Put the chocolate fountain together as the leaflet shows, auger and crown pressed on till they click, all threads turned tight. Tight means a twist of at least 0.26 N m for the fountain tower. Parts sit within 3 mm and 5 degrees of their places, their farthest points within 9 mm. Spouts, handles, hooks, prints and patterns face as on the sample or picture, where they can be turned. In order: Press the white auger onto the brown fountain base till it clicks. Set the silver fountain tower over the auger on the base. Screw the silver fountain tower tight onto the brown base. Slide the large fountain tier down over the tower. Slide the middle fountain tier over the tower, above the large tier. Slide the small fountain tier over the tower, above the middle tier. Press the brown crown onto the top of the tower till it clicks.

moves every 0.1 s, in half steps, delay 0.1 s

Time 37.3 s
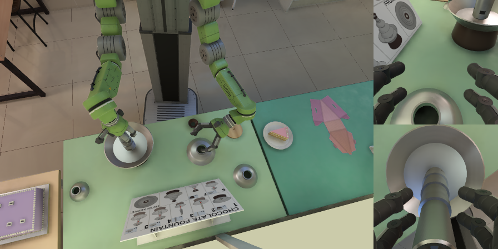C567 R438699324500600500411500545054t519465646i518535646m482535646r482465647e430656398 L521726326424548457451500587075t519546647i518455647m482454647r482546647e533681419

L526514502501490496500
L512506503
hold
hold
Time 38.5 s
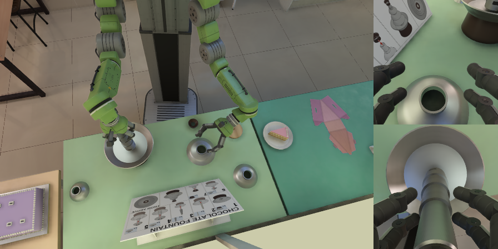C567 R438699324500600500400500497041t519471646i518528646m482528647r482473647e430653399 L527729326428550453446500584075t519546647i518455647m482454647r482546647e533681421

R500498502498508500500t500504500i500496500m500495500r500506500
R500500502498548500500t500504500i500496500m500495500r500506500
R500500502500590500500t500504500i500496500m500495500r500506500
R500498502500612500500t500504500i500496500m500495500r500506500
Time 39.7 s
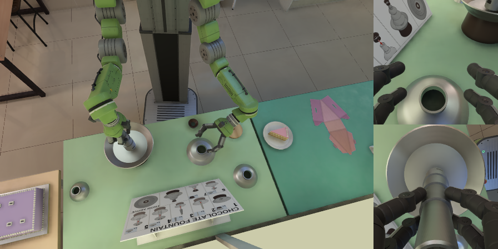C567 R438699324500600500527500596020t519482646i518519646m482517647r482485646e430659397 L527729326428550453446500584075t519546647i518455647m482454647r482546647e533680421

R497498503500618500500e500500498
R499500504500618500500
R499498504500618500500e501504496
R499498504500616500500e500496498 Le500504500
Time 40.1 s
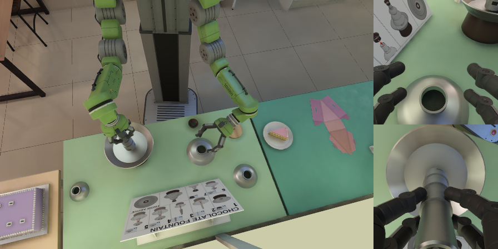C567 R438699324500600500590500544020t519482646i518518646m482517647r482485646e430660397 L527729326428550453446500584075t519546647i518455647m482454647r482546647e533681421

R499500504500616500500
R499498504500616500500e500498498 Le500506498
R499498504500618500500e500494498
R499500504500618500500e500496500
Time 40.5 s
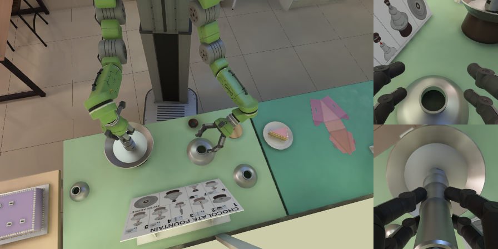C567 R438700324500600500593500463020t519482646i518518646m482517647r482485646e430660397 L527729326428550453446500584075t519546647i518455647m482454647r482546647e533681421

R500500502500618500500m500491497
R500498502500618500500e499504496
R500498502500618500500t500503500i500495499m500493498r500507498e500496500 Le501498496
R500498502498616500500t500501499i500498499m500498499r500502499e500498500
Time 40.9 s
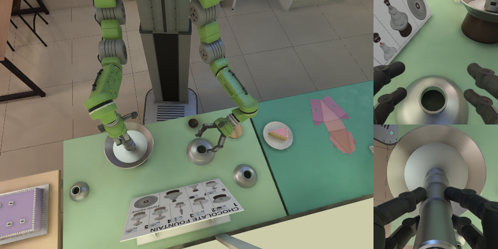C567 R438700324500600500534501406020t519482646i518518646m482517647r482485647e431660397 L527729326428550453446500584075t519546647i518455647m482454647r482546647e533681421

R500498502498608500500t500499500i500501500m500501500r500499500
R500498502500570500500i500502500m500502500r500499500e501506496
R500498502500530500500t500498500i500502500m500502500r500498500
Rt500498500i500503500m500502500r500498500
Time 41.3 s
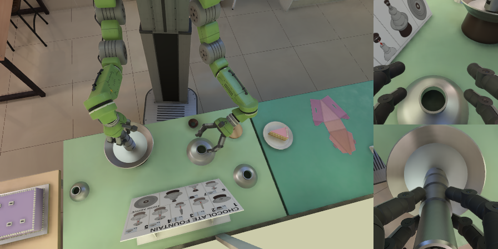C567 R438700324500600500473500404023t519481646i518520646m482519647r482483647e430661397 L527729326428550453446500584075t519546647i518455647m482454647r482546647e533681421

Rt500495500i500505500m500506500r500493500
Rt500495500i500505500r500491500
Rt500497500i500503500
R500500502500478500500r500497500
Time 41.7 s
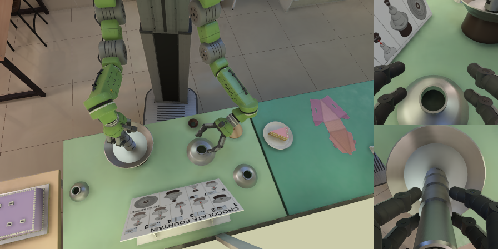C567 R438700324500600500472500404033t519476646i518524646m482524647r482476647e430660397 L527729326428550453446500584075t519546647i518455647m482454647r482546647e533681421

R500500502500434500500
R500498502500400500500r500501500
R500498502500386500500e499474506 Le500502498
R499500504500384500500
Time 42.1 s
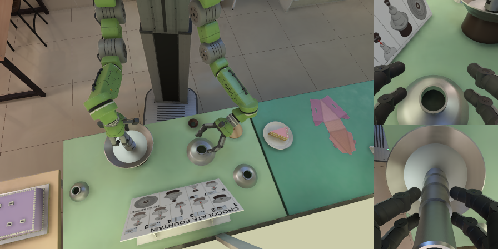C567 R438700324500600500522500402034t519475646i518525646m482525647r482474647e430659397 L527729326428550453446500584075t519546647i518455647m482454647r482546647e533681421

R499498504500382500500
R498498501500382500500
R498498501500384500500
R500500502500384500500
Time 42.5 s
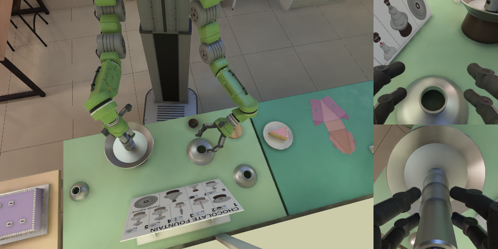C567 R438700324500600500587500451034t519475646i518525646m482525647r482475647e430654399 L527729326428550453446500584075t519546647i518455647m482454647r482546647e533681421

R500500502500384500500
R500498502500384500500
R499498504500384500500
R499498504500382500500
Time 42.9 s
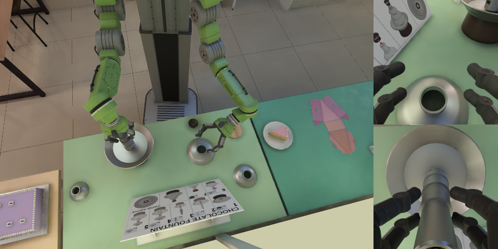C567 R438700324500600500595500532034t519475646i518525646m482525647r482475647e430651400 L527729326428550453446500584075t519546647i518455647m482454647r482546647e533681421

R500498502500382500500
R500498502500384500500e500496498
R500498502500384500500
R500500502500384500500e500498498
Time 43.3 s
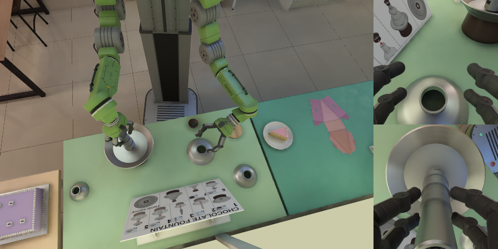C567 R438700324500600500540500592034t519475646i518525646m482525647r482475647e430648400 L527729326428550453445500584075t519546647i518455647m482454647r482546647e533682421

R498498501500382500500e500500498
R498500501500382500500 Le500496498
R500498502500382500500e500502498
R500498502500384500500t500504500i500496500m500494500r500505500 Le500496498
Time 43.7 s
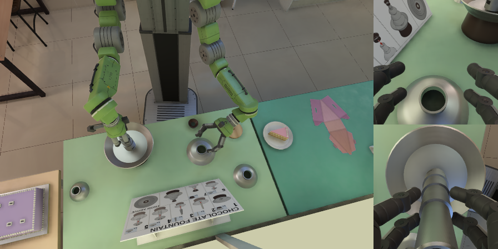C567 R438700324500600500458500591034t519475646i518525646m482525647r482475647e430647400 L527729326428550453446500584075t519546647i518455647m482454647r482546647e533682421

R499500504500384500500e500506498
R500496502499404498500t500504500i500496500r500505500 Le501492496
R499502504500446498500t500504501i500496501m500494500r500505500e500506498
Rt500504501i500496501m500494500r500505500
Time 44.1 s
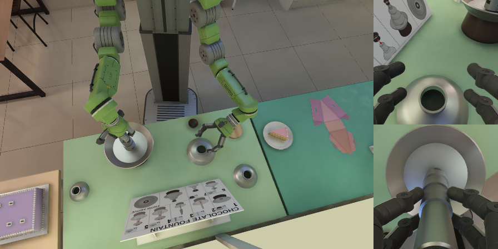C567 R438700324500600500408500540026t519480646i518521646m482520647r482480647e430647400 L527729326428550453446500584075t519546647i518455647m482454647r482546647e533682421

Rt500505500i500495500m500499500r500506500
R500498502500522500500t500502499i500497499m500497499r500502499
R500500502500566500500t499505498i500493497m500491497r500507497
R498500501500602500500t499507497i500491496m500488495r500509496
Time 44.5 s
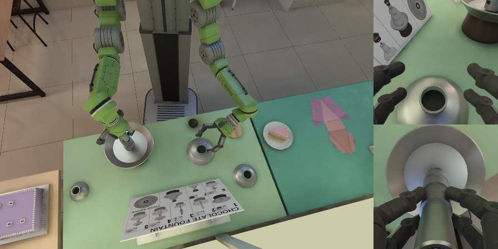C567 R438700324500600500412500547021t519481647i518519647m482518647r482482647e430648400 L527729326428550453446500584075t519546647i518455647m482454647r482546647e533682421

R498500501500616502500t500506498m500491497r500507498e501514496
R498498501500616502500t500506498m500491497r500508498 Le500494498
R498498501500616500500t500507498i500492498m500490497r500509497
R498498501500618500500t500507497i500491497
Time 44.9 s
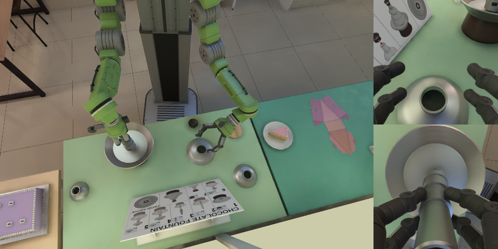C567 R438700324500600500473500596019t519482647i518518646m482516647r482483647e430651399 L527729326428550453445500584075t519546647i518455647m482454647r482546647e533682421

R498498501500618500500m500490496
R498498501500618500500 L498498501
R497498503500616500500
R499498504500616500500
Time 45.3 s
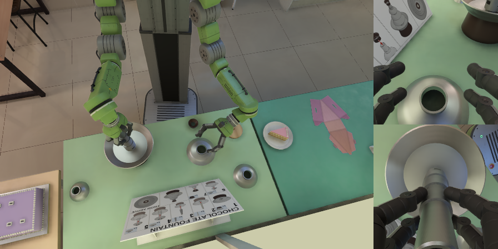C567 R438700324500600500554500584019t519483646i518518646m482516647r482483646e430655399 L527729326428550453446500584075t519546647i518455647m482454647r482546647e533682421

R500500502500616500500
R497500503500618500500
R497498503500618500500e502512492
R500498502500618500500e501504494
